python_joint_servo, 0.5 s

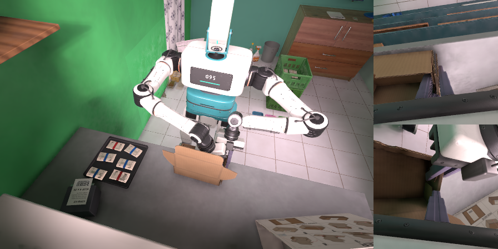R joints 91 4 -95 78 -77 59 -114, 454 158 86, -3 47 -88, -6 88 48, 0. L joints 87 47 -104 136 -131 83 -81, 410 166 32, 46 3 -89, -8 100 -1, 15. Torso joints 311. Base. Camera 906 124 878, -63 -20 -75, -32 95 2
right.servo_j([1.587, 0.078, -1.663, 1.369, -1.346, 1.024, -1.982])
right.gripper.move(0.000)
left.servo_j([1.517, 0.817, -1.823, 2.371, -2.289, 1.446, -1.411])
left.gripper.move(0.015)
torso.move(0.311)
base.move(0.000, 0.000, 0.000)

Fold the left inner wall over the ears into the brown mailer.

right.servo_j([1.757, 0.199, -1.723, 1.619, -1.419, 1.078, -1.779])
right.gripper.move(0.032)
left.servo_j([1.524, 0.814, -1.818, 2.367, -2.268, 1.454, -1.414])
left.gripper.move(0.014)
torso.move(0.308)
